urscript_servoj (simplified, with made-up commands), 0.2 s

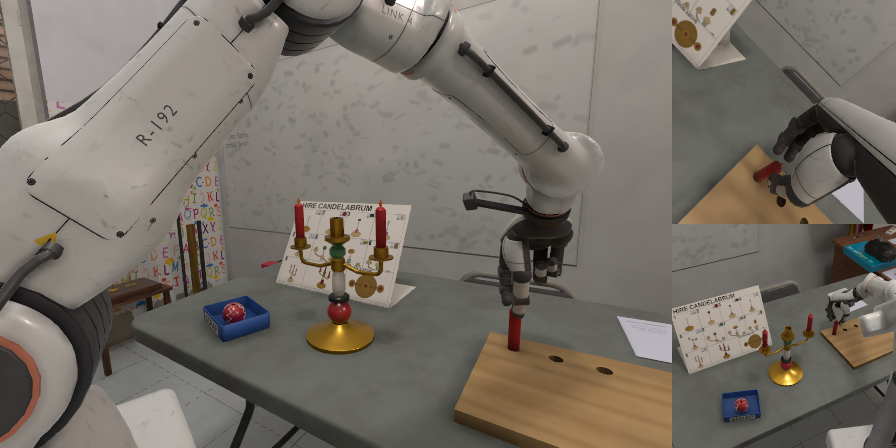R joints 9 33 85 27 47 -82, 756 -6 117, -1 -1 -100, 82 57 -1, 29, tips 21 41 177, 34 92 178, 9 92 178, -14 58 94, -30 56 84. Torso joints 419. Base. Camera 127 -311 378, 57 81 -16, 81 -58 -3
servoj([0.1616, 0.5834, 1.4867, 0.4766, 0.8186, -1.4379])
rq_move(200)
set_thumb([0.021, 0.041, 0.177])
set_index([0.034, 0.092, 0.178])
set_middle([0.009, 0.092, 0.178])
set_ring([-0.014, 0.058, 0.094])
set_little([-0.030, 0.056, 0.084])
set_torso([0.419])
set_base([0.000, 0.000, 0.0000])

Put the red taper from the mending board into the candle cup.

servoj([0.1614, 0.6037, 1.5080, 0.5226, 0.7796, -1.4711])
rq_move(215)
set_thumb([0.021, 0.045, 0.177])
set_index([0.034, 0.087, 0.178])
set_middle([0.009, 0.087, 0.178])
set_little([-0.029, 0.056, 0.084])
set_base([0.000, 0.000, 0.0001])
